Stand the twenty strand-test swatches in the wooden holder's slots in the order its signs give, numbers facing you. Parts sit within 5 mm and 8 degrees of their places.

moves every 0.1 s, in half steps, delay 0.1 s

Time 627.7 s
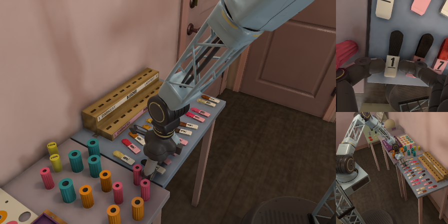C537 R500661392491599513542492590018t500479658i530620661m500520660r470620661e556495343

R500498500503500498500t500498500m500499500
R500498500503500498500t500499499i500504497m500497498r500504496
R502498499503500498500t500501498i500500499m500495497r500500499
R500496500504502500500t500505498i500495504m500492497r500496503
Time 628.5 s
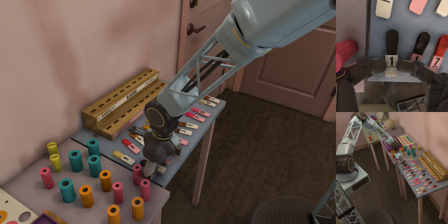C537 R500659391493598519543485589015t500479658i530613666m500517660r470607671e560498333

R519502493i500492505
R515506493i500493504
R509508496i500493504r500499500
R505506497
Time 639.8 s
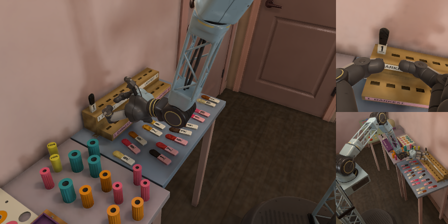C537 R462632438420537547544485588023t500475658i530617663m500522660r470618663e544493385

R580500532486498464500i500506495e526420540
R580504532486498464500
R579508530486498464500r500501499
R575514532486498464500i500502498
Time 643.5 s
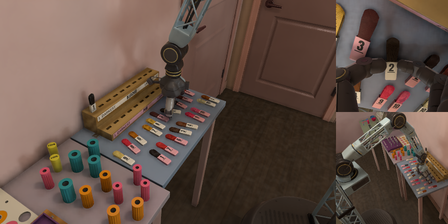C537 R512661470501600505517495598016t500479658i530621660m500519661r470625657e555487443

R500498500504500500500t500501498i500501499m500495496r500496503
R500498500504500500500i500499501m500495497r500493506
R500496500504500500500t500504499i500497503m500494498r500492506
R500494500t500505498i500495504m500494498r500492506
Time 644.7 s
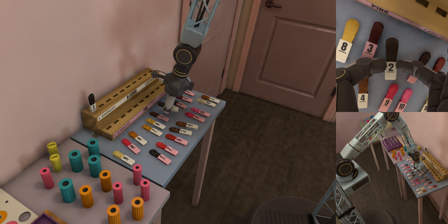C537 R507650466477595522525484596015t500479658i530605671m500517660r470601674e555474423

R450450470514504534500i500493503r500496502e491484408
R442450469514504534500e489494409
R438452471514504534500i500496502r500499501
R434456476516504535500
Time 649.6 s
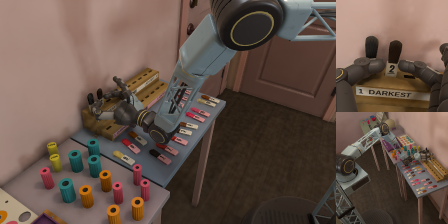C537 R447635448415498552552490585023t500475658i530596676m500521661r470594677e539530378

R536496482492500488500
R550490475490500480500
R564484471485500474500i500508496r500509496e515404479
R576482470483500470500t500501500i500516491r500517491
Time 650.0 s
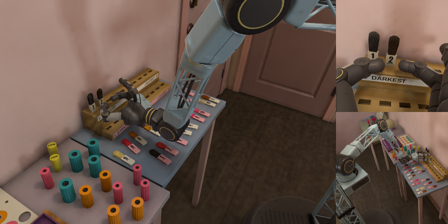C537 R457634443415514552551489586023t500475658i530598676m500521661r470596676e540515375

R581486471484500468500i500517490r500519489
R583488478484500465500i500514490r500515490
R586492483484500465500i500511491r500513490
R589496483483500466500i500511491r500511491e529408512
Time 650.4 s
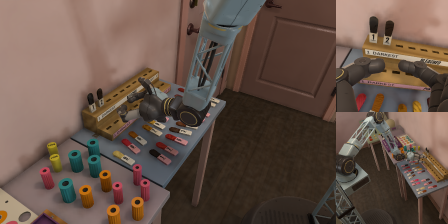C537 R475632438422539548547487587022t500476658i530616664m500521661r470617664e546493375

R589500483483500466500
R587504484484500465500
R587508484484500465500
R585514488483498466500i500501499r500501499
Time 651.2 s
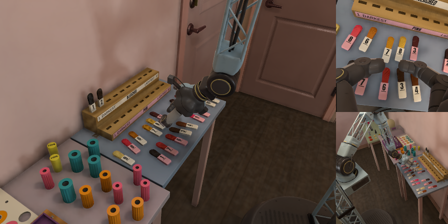C537 R510639432450580533539487591022t500476658i530625657m500521661r470624657e555469388

R547536510482498464500e506486568
R537536514480498465500e503494574
R528534518481498467500e501500580
R520534523481496467500
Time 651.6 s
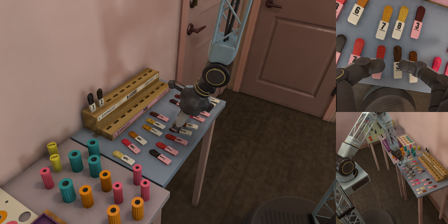C537 R519647434471593521535490593022t500476658i530625657m500521661r470624657e555468402

R512532523480496465500
R507528519481498467500
R503524515483498470500
R502516511487498475500
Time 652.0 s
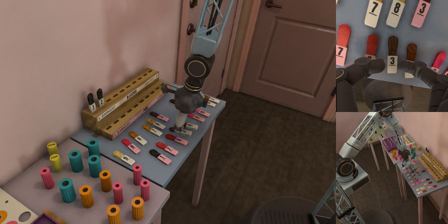C537 R521653438493599508532494595022t500476658i530625657m500521661r470625657e554472417

R501508509489498483500
R499504503
R498502501498500497500
hold
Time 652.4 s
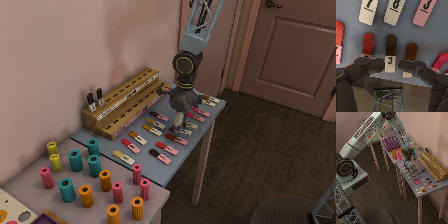C537 R521654438501600503530497595022t500476658i530625657m500521661r470625657e554475421

R500500500
hold
R500504500
R499514498
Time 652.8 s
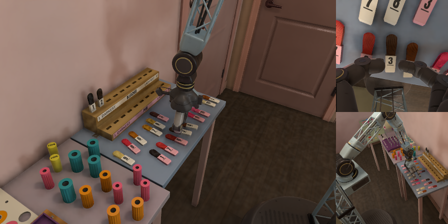C537 R521655438501600503531497595022t500476658i530625657m500521661r470625657e554475421

R499522498500498500500
R500524500
R502522499
R502516499
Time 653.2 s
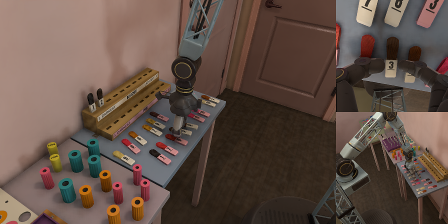C537 R521659438502600503530497595022t500476658i530625657m500521661r470625657e552479422

R500508500
hold
hold
hold
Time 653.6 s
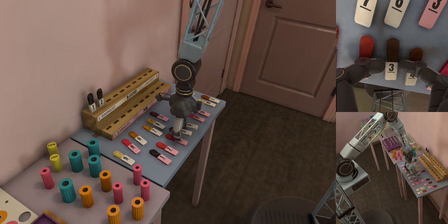C537 R521660438501600503530497595022t500476657i530625657m500521661r470625657e552480422

Rm500499500
R502502499503500501500t500504500m500495499
R502502499504500500500t500505500m500494499
Rm500495500
R500502500505500497500t500504500m500495500
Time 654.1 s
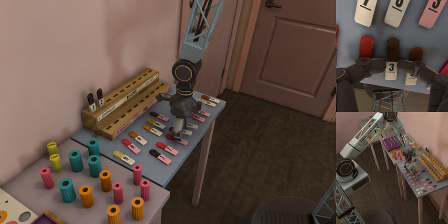C537 R521660438501600504530495595015t500479657i530625657m500518660r470625657e551480420

R500502500506500498500t500500499i500499501m500497498r500499501
R499500498506500498500t500502498i500494505m500494496r500495505
R499498498t500503498i500493506m500492495r500493506
R499496498504500500500i500492506r500493506
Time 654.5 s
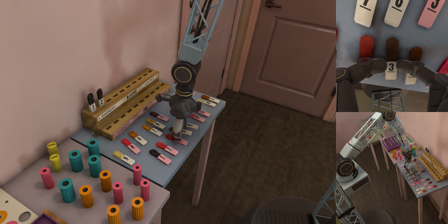C537 R521660438502600507530492595015t500479658i530622659m500517660r470622659e550480415

R502492499504500502500t500505498i500492506m500492496r500492506
R502484499506500510500i500492506r500492506
R500476500509502518500i500492505r500492506
R493466497513502525500i500492505r500492505
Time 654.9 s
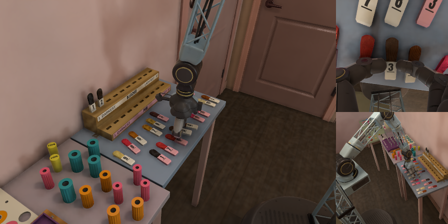C537 R521658438498599511531490595015t500478658i530612667m500517660r470613667e551477411

R487460494516502532500i500492505r500493505
R477452498518502536500i500492505r500495503
R468446502518502536500i500492505r500496502
R456444505518502536500i500493504r500500499e510482430
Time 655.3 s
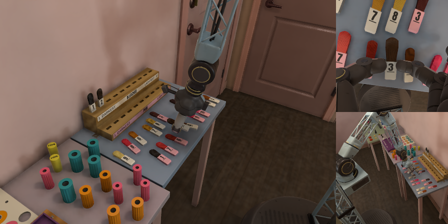C537 R517648438475594523535487593015t500478658i530602673m500517660r470605672e554470399

R447444506518502536500r500498501e506492432
R435448511518502536500i500498501r500496502e500504438
R425454517517502537500i500499500r500494503e494516447
R419462521517502537500e486530456
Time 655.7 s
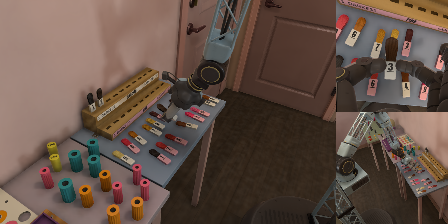C537 R504636440452581534540485591015t500478658i530597676m500517660r470601674e555469387

R413468523517502537500i500499500r500497501e482542464
R410474527519500537500i500498501r500496501
R409484525518500539500
R409492528518502539500
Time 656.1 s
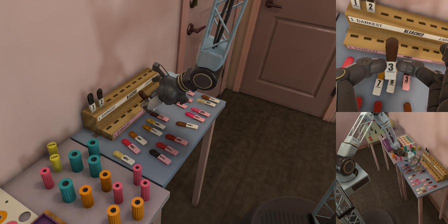C537 R485629446434561543544485589015t500479658i530596676m500517660r470596676e550479382

R410498530517502537500e465592482
R412504526517500537500e465598487
R418508524518498539500e467606493
R430510524516500540500e471610495
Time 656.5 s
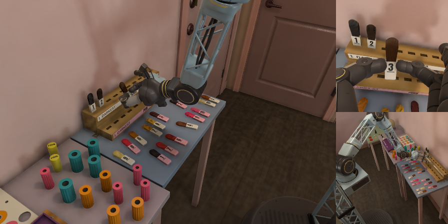C537 R465628452421536549548488587015t500478658i530595677m500517660r470595676e543499379

R442512521515500538500
R453512516516498535500
R465512516514498534500
R479510511511498524500
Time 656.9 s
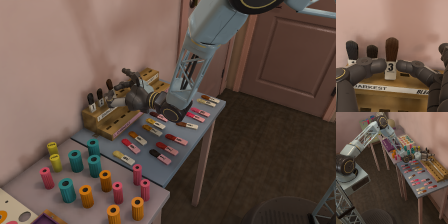C537 R453629456415509551551491586015t500479658i530595677m500517660r470595676e539520380

R488508508505500516500
R495504503503500508500
R499502503
hold
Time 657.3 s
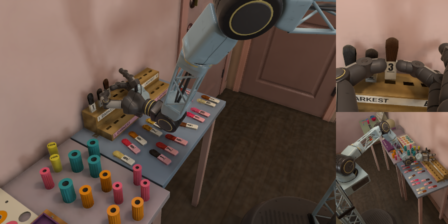C537 R451630457414498551551493586015t500479658i530595677m500517660r470595676e538526381

hold
R500506500
R498512501500498500500
R498516501
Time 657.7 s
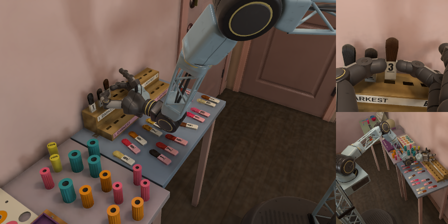C537 R451631457414498551551493586015t500478658i530595677m500517660r470595676e538527382

R499514503
R500512500
R502510499502500499500
R503510501
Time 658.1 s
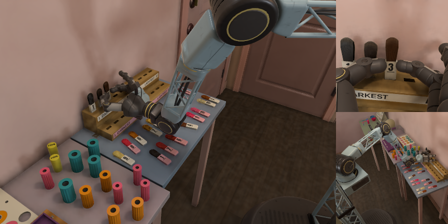C537 R451634458414498551551492586015t500479658i530595677m500517660r470595676e538530382

R501508502502500499500t500506496m500493497e498510494
hold
R500502500
hold
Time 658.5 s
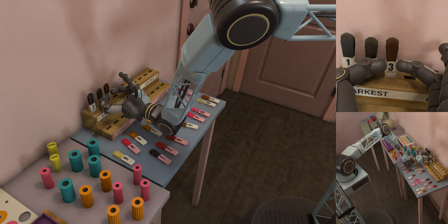C537 R451635458414498551550491586015t500479658i530595677m500517660r470595676e538531381

hold
R503502501498498501500t500503499m500496499
Rt500500501m500499500
Rt500499500m500501500
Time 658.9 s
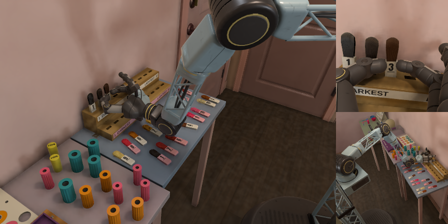C537 R451635458413498550550491586015t500479658i530595677m500517661r470595676e538531381

hold
Rt500498500m500502500
Rt500498500i500502499m500503500r500502499
Rt500497500m500504500r500503499
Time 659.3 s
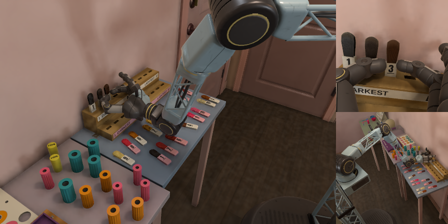C537 R451635458413498550550491586017t500478658i530595677m500518661r470595676e538531381

R503500501
R511500498497500499500r500503499
R519500493498500497500r500502499
R534496483494500490500
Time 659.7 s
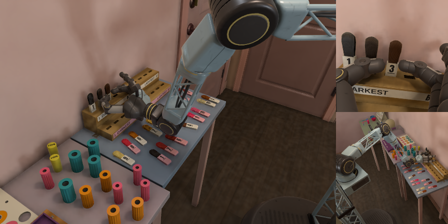C537 R453635457413499550549491586023t500475658i530596676m500522661r470597675e538529381

R548490474491500482500
R566484469488500474500i500507496m500501500r500506497e513408472
R580484465484500468500i500517490r500515491e519394474
R588486467483500463500i500517490r500516490
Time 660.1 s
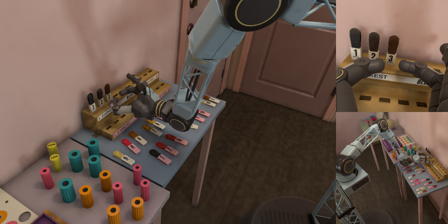C537 R464633451414516549548489587024t500475658i530600674m500522661r470601673e541512376

R594488473483500463500i500516489r500515490
R597492478483500463500i500513490m500500499r500511492
R599496479483500463500t500501500i500510492r500508494e531400511
R600502481482500461500r500507495e532408517
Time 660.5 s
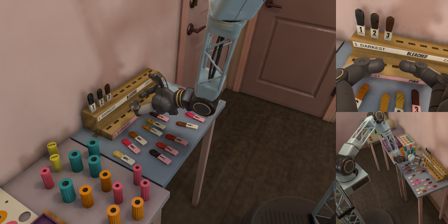C537 R485631445422543545545488589024t500475658i530620661m500523660r470619661e547489377

R599506484482498461500i500503497e531418525
R594512487482498461500e528426537
R589520490482498461500
R581526496482498461500
